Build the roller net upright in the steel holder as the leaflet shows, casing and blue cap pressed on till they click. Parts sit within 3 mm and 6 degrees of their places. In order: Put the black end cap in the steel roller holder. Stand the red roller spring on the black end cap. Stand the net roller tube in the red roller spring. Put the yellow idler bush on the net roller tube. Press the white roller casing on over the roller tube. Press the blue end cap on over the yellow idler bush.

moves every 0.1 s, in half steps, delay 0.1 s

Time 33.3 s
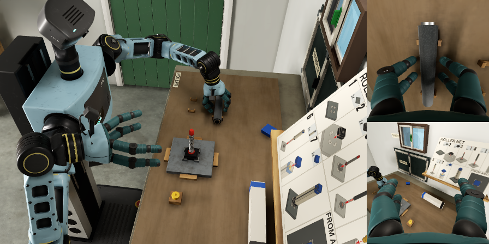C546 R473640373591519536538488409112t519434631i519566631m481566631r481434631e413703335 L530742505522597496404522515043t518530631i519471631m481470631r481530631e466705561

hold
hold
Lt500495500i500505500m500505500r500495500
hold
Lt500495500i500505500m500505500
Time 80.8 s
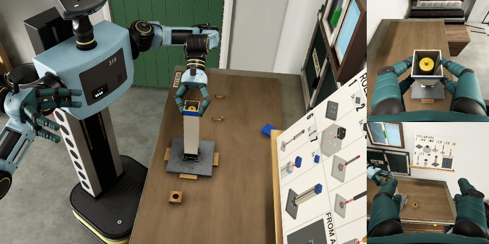C546 R426640392597519485487488402112t519434631i519566631m481566631r481434631e355703388 L501690445489563423401502515039t518526630i519471631m481472631r481526630e520690555

L502524499
L502528499t500467485i500549471m500549471
L502528499
L500528500
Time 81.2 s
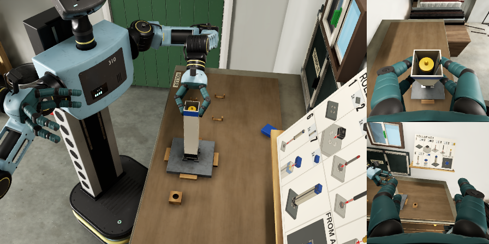C546 R425640392597519485487488402112t519434631i519566631m481566631r481434631e355703388 L501691445489562422401502515039t519526630i519471631m481472631r481526630e520690556

L502526499
L502520499
L502516499
L501510497
L502506499
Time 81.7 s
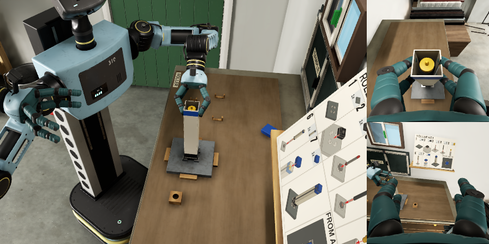C546 R425640392597519485487488402112t519434631i519566631m481566631r481434631e355703388 L501691446489562422401502515039t519526630i519471631m481472631r481526630e520690556

L500502500
L501498502
L499498503
L499498503
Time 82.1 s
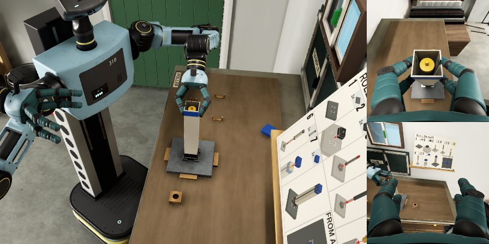C546 R426640391597519485487488402112t519434631i519566631m481566631r481434631e355703388 L501691445489563423401501515039t519526630i519471631m481472631r481526630e520690555

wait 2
Lt500476491i500538483m500538483r500464483
Lt500493498i500512497m500512497r500488497
Lt500501500i500499500m500499500r500501500
Lt500503500i500497500m500497500r500503500
Lt500505500i500495500m500495500r500506500
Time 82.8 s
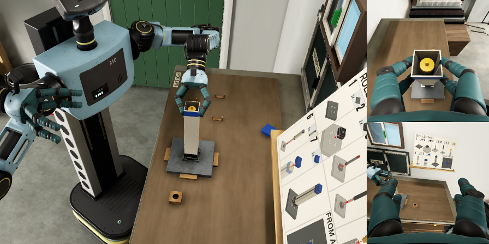C546 R426640391597519485487488402112t519434631i519566631m481566631r481434631e355703388 L501691445489563423401501515043t519528630i519469631m481469631r481528631e520690555

L499500503t500511501i500490500m500490500r500511500
Lt500510501m500492500
Lt500506501i500495500m500495500
Li500499500r500502500
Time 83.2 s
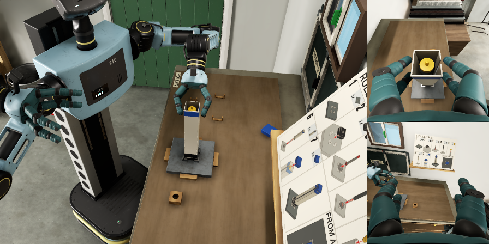C546 R426640391597519485487488402112t519434631i519566631m481566631r481434631e355703388 L501691445489563423401501515061t519538631i519461631m481461631r481538631e520690555

hold
L499498504
L501488516
L504478528
L506468538
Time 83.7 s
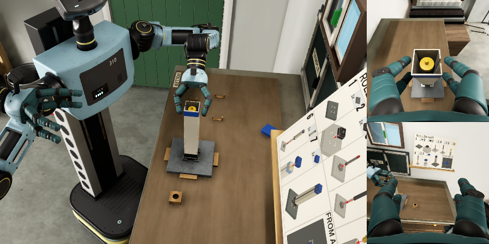C546 R426640391597519485487488402112t519434631i519566631m481566631r481434631e355703388 L501690446489563423401501515062t518539631i519460631m481461631r481539631e520690555

L507466544
L518466551
L532472557503500501500
L555488556505496503500
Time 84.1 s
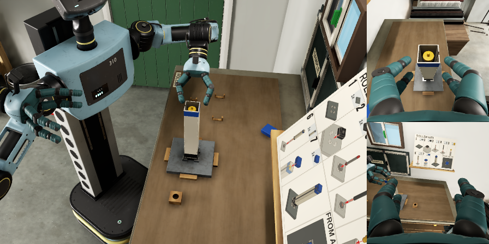C546 R426640391597519485487488402112t519434631i519566631m481566631r481434631e355703388 L503684454489563423401501515062t518539631i519460631m481461631r481539631e519687561

L575508554509488503500e480486550
L594530546514478506500e483488539
L603544543519470507500
L606554538521464506500
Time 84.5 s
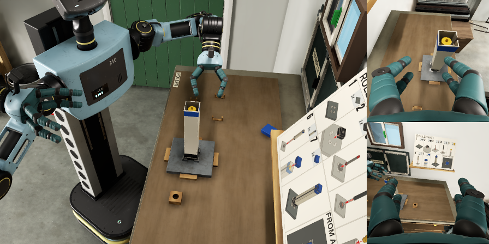C546 R426640392597519485487488402112t519434631i519566631m481566631r481434631e355703388 L517686463493567426400498507062t518539631i519460631m481461631r481539631e515685570

L607562536521460506500
L604566533521458506500
L604570531521458506500
L603570529520458504500
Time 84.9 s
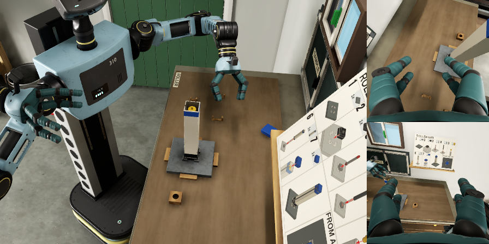C546 R426640391597519485487488402112t519434631i519566631m481566631r481434631e355703388 L536697469506576435402494484062t518539631i519460631m481461631r481539631e514685573

L603574527518458503500
L599578524515458502500
L599580522515456500500
L596584518515456500500
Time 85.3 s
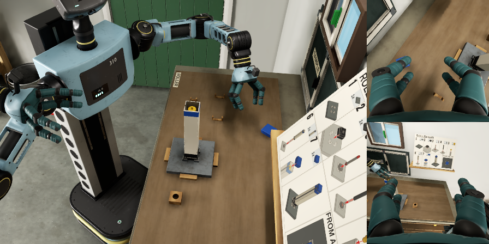C546 R426640391597519485487488402112t519434631i519566631m481566631r481434631e355703388 L554710473518582446409494460062t518539631i519460631m481461631r481539631e515687570

L593584515514458498500
L585584509512460498500
L573578505510464497500
L554564498507472496500
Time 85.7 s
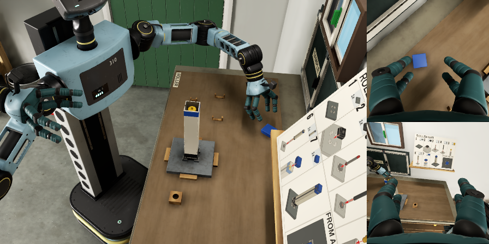C546 R426640391597519485487488402112t519434631i519566631m481566631r481434631e355703388 L571724476529586459421497439062t519539631i519460631m481461631r481539631e517691565

L534550494505480496500
L517528493
hold
L500502500499498498500
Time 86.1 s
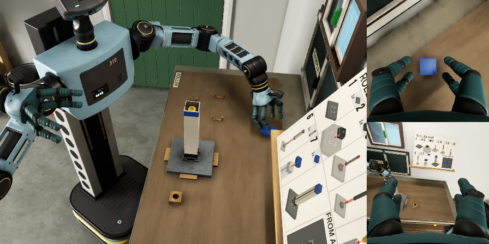C546 R426640391597519485487488402112t519434631i519566631m481566631r481434631e355703388 L577733475535587465428500430062t518539631i519460631m481461631r481539631e518694560

hold
hold
L503512497t500499500i500501500m500501500
L508526491500498500500
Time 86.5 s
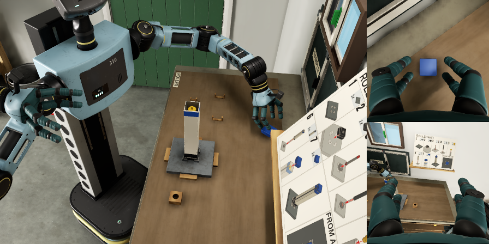C546 R426640392597519485487488402112t519434631i519566631m481566631r481434631e355703388 L577733475535587465429500430062t518539631i519460631m481461631r481539631e518694560

L512538486
L512538486i500501500
L511532488
L508524491
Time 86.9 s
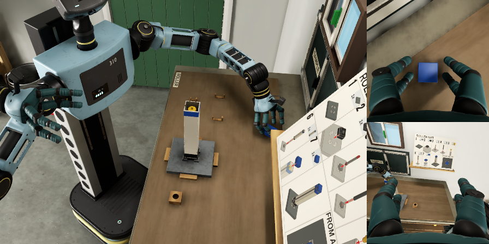C546 R426640391597519485487488402112t519434631i519566631m481566631r481434631e355703388 L579739473535587465430500429061t518538631i519461631m481461631r481539631e518696557

hold
hold
L498500501
hold
hold
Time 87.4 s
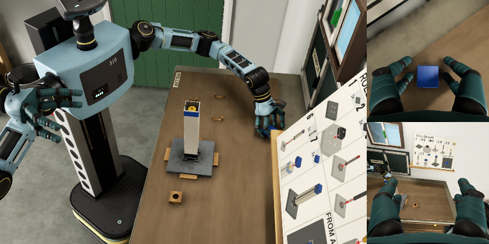C546 R426640391597519485487488402112t519434631i519566631m481566631r481434631e355703388 L580742472536587465430500429060t518538631i519461631m481461631r481539631e518697555

Lm500515500r500486501
Lr500487501
Lm500516499r500485500
Lm500516498r500484498
Lm500517497r500482497
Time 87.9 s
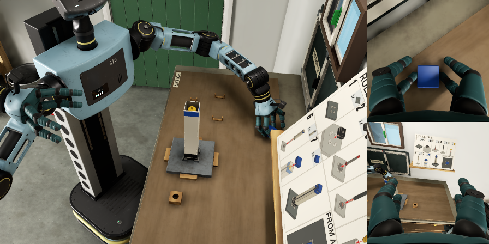C546 R426640391597519485487488402112t519434631i519566631m481566631r481434631e355703388 L580742472536587465429500429060t518538631i519461631m481472632r481529632e518697555

Lm500517496
Lr500483496
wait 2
L495482506t500488500i500512500m500502499r500497499
L488462508500502500500
L471436507500512500500t500488500i500512500
L453420504503524501500t500498499i500503499m500508498r500491498
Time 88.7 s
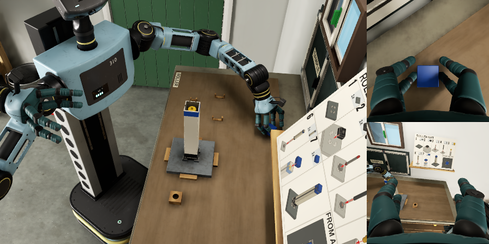C546 R426640391597519485487488402112t519434631i519566631m481566631r481434631e355703388 L579738473535587465429500430042t519528631i519470631m481470632r481530632e518697556

L435408499505532503500t500490496i500518495m500526492r500474492
L426400498505536503500t500479491i500534485m500542480r500458480
L420398493505540503500t500471485i500543474m500552467r500448467
L418398492503540503500t500481490i500529481m500550469r500450468
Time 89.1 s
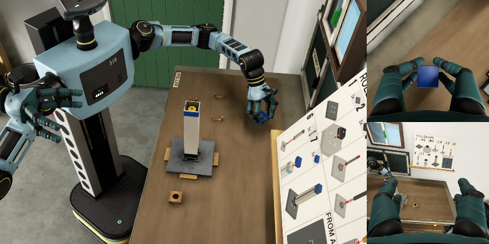C546 R426640391597519485487488402112t519434631i519566631m481566631r481434631e355703388 L568722472528588461417501444002t519512626i519494624m481472631r481528632e518692560

L415400489503540503500t500514507i500479510m500505500r500495500
L412402487501540504500t500515508i500477511m500506500r500494500
L412404485501542502500i500478509m500508499r500492499
L409404484499542503500t500506502i500488503m500510499r500490498
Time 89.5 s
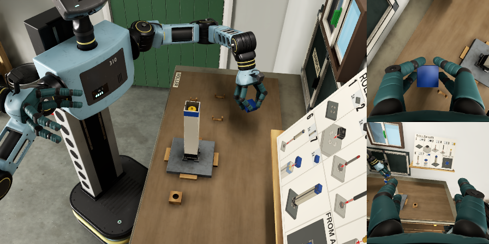C546 R426640391597519485487488402112t519434631i519566631m481566631r481434631e355703388 L553705470517588457406501465020t518520630i519484629m481471632r481529632e519687560

L408406480499540503500i500496501m500511498r500489498
L407408476498540501500m500513498r500488498
L406412473498540501500t500499499m500514497r500487497
L403416469496538501500t500499500m500515497r500485497e512468450
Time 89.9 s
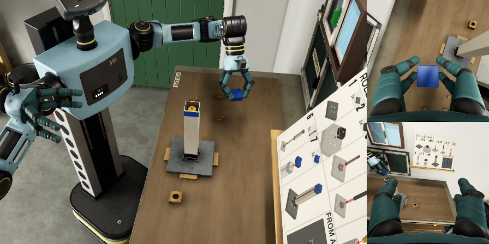C546 R426640391597519485487488402112t519434631i519566631m481566631r481434631e355703388 L538689466507588453401501488030t518523631i519477631m481471632r481529632e521683556

L399422464496536501500i500501500m500516497r500484496e508468451
L398428460494534500500m500517496r500483496e508470443
L395436453496526499500m500518496r500482496e505466429
L397446444496518501500m500519495r500481495
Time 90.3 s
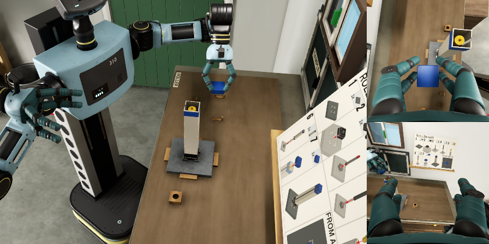C546 R426640391597519485487488402112t519434631i519566631m481566631r481434631e355703388 L520676460497587451400501509029t518522631i519477631m481472632r481529632e522677548

L403466438m500520495r500480495
L415486436m500521494r500479494
L437506446r500478494
L460518458m500522493r500476493
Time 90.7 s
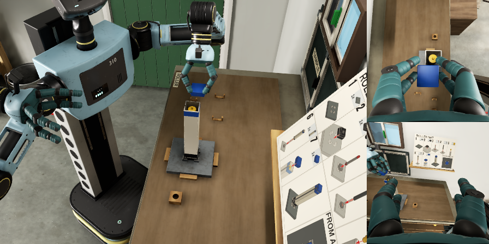C546 R426640391597519485487488402112t519434631i519566631m481566631r481434631e355703388 L504671449494587451401501514029t518522631i519478631m481472632r481529632e522673535

L482516476m500523493
Lm500524492r500475492
Lm500525492r500474491
Lm500526491r500473491
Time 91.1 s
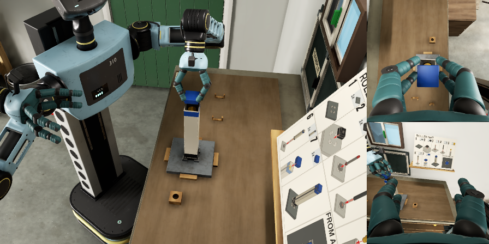C546 R426640391597519485487488402112t519434631i519566631m481566631r481434631e355703388 L501674444493587450401501514029t518522631i519478631m481472632r481528632e522673530

Lm500527491r500472490
L499498503m500528490r500471490
L499500498m500528489r500470489
L498500494m500529489r500469489
L500502492m500530488r500468488
L498502492m500531488r500467487
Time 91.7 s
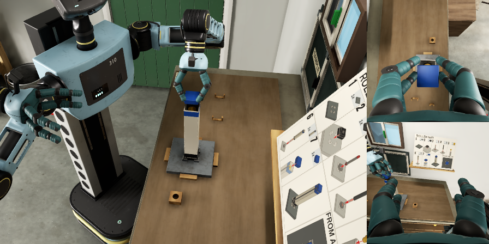C546 R426640391597519485487488402112t519434631i519566631m481566631r481434631e355703388 L501674444493586450401500514029t518522631i519478631m481472632r481528632e522673529

L500504492r500466487
L500506492m500532487r500466486
L500506492m500533486r500465485
L500508494m500534486r500464485
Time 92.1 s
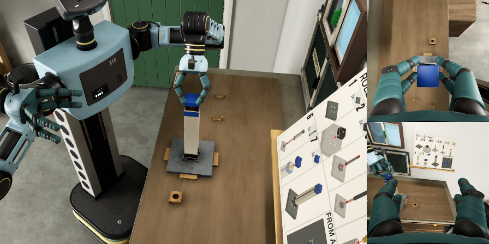C546 R426640391597519485487488402112t519434631i519566631m481566631r481434631e355703388 L501674442493586450401501514029t518522631i519478631m481472632r481528632e521673528

L499508496m500535485r500463484
L500510500
L499512503m500536484r500462483
L499512503m500537483r500461482
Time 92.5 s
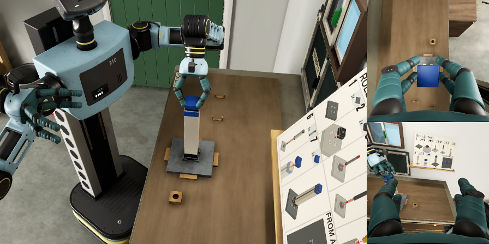C546 R426640391597519485487488402112t519434631i519566631m481566631r481434631e355703388 L501676440493586450401500514029t518522631i519478631m481472632r481528632e521674527

L499512503m500538483r500460482
L499510503m500538482r500460481
L499510504m500539482r500459481
L499512504
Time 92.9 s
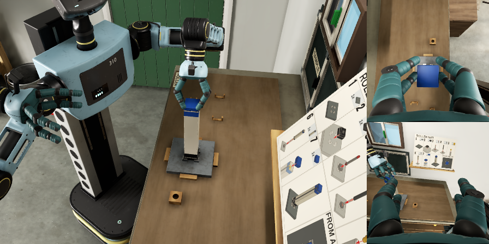C546 R426640391597519485487488402112t519434631i519566631m481566631r481434631e355703388 L500678440493586450401501514029t518522631i519478631m481472632r481528632e522675528

L501516502m500540481r500458480
L501520502500500500500
L503524501m500541481
L503526501
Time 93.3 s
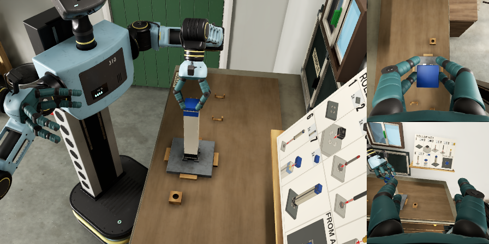C546 R426640391597519485487488402112t519434631i519566631m481566631r481434631e355703388 L500679441494586450401501514029t518522631i519478631m481472632r481527632e522675528

Lm500542480
hold
L502520499
L502514499
L502510499
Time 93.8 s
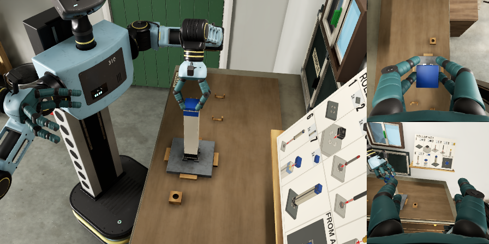C546 R425640391597519485487488402112t519434631i519566631m481566631r481434631e356703388 L500679441494586450401501514029t518522631i519478631m481472632r481527631e522676528

L502504499
L503500501
L501498502
hold
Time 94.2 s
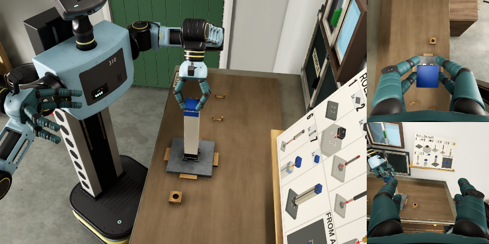C546 R426640391597519485487488402112t519434631i519566631m481566631r481434631e355703388 L500679440494586450401501514029t518522631i519478631m481472632r481527631e522675528

hold
Lt500510500i500491500m500523493r500478493
Lt500518500i500484500m500482500r500518500
Lt500516500i500484500m500480500r500520500
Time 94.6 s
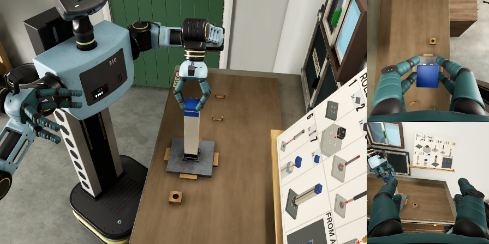C546 R426640391597519485487488402112t519434631i519566631m481566631r481434631e355703388 L500679440493586450401501514032t518524631i519476631m481472632r481527632e522675528

Lm500479500r500521500
Lm500489499r500511499
Lm500501499r500499499
Lm500506500r500494500
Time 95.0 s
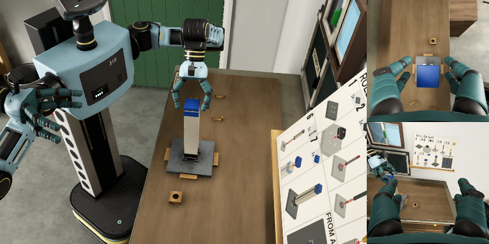C546 R426640391597519485487488402112t519434631i519566631m481566631r481434631e355703388 L500679440493586450401501514062t518540631i519461631m481453632r481547632e522675528

Li500499500m500507500r500494500
hold
hold
hold
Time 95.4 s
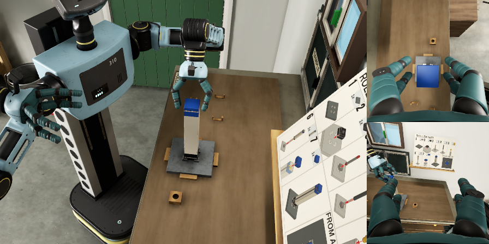C546 R426640391597519485487488402112t519434631i519566631m481566631r481434631e355703388 L500679440493586450401501514063t518540631i519461631m481459632r481541631e522675528

L501486510
L502470520
L503456530
L506452538500502500500
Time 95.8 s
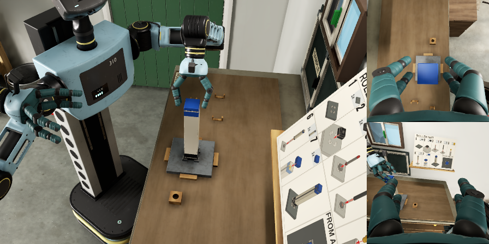C546 R426640391597519485487488402112t519434631i519566631m481566631r481434631e355703388 L501676442493586450401501514063t518540631i519460631m481460632r481541631e522674528

L517466555500508500500
L531484574498512501500
L544516589498516501500
L550542595498518501500
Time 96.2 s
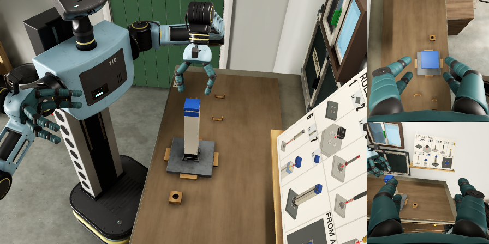C546 R426640391597519485487488402112t519434631i519566631m481566631r481434631e355703388 L504671452491586450402501519063t518540631i519460631m481460632r481541631e522673534

L552560593500520500500
L550568587501520502500
L546570580501518502500
L543568571500516500500
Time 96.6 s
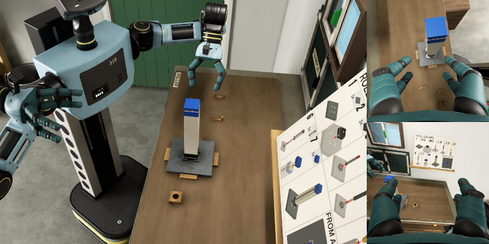C546 R426640391597519485487488402112t519434631i519566631m481566631r481434631e355703388 L513680467485585450405501530063t518540631i519460631m481460632r481541631e522681552

L538564562500516500500
L533556553500514500500
L525544540500512500500
L518530530500508500500
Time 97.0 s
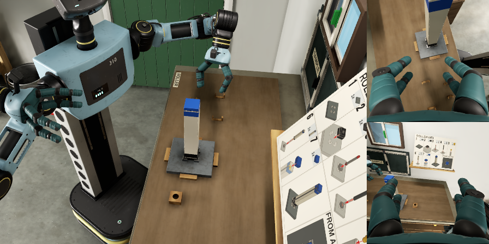C546 R426640392597519485487488402112t519434631i519566631m481566631r481434631e355703388 L520691477480585451408500538063t518540631i519460631m481460632r481541631e517685566

L509516516500506500500
L502506508
hold
hold
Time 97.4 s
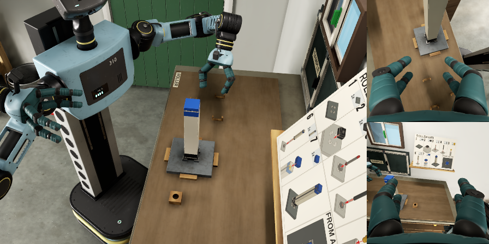C546 R426640391597519485487488402112t519434631i519566631m481566631r481434631e355703388 L522694480478585451409500542063t518540631i519460631m481460632r481541631e515686570

hold
hold
hold
hold
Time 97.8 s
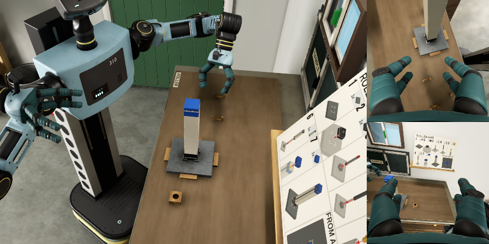C546 R426640391597519485487488402112t519434631i519566631m481566631r481434631e355703388 L522694480478585452409500542063t518540631i519460631m481460632r481541631e515686570

hold
hold
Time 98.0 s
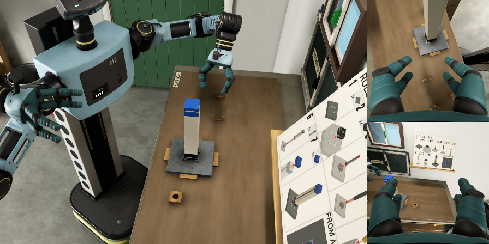C546 R426640391597519485487488402112t519434631i519566631m481566631r481434631e355703388 L522694480478585452409500542063t518540631i519460631m481460632r481541631e515686570

hold
hold
hold
hold
hold
hold
L499500503
done
